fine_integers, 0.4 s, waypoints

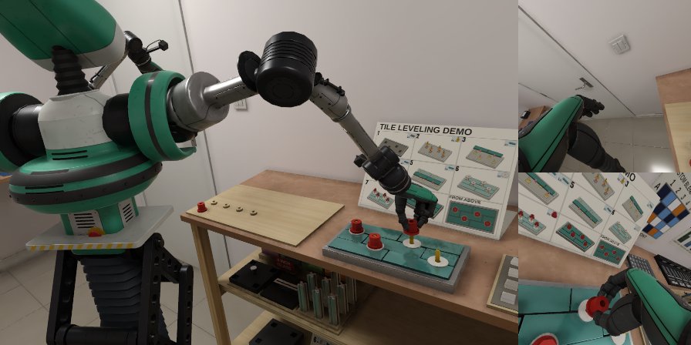R 146 -733 945, 3 0 -100, 52 -86 2, 19, tips 16 29 124, 24 65 126, 6 61 125, -10 43 56, -22 42 51. L 548 60 1294, 0 0 -100, -100 0 0, 96, tips 15 12 123, 21 -106 124, 4 -106 125, -13 -107 122, -28 -104 102. Base. Camera -705 -555 1412, 92 21 -33, 18 -97 -13
14554,-73307,94521,30162,8389,400,1933,1593,2868,12433,2391,6473,12557,639,6129,12513,-1041,4262,5603,-2200,4203,5112,54830,6033,129445,22201,-22210,-7,9600,1509,1198,12309,2107,-10567,12423,400,-10621,12529,-1252,-10689,12155,-2811,-10439,10221,0,0,0

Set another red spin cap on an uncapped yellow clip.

14494,-73311,93847,30221,8541,321,399,1812,4289,12027,2257,5543,12321,604,5691,12370,-1061,4288,5581,-2161,4205,5120,54811,6045,129473,22201,-22211,-4,9600,1509,1198,12309,2107,-10567,12423,400,-10621,12529,-1252,-10689,12155,-2811,-10439,10221,18,4,3
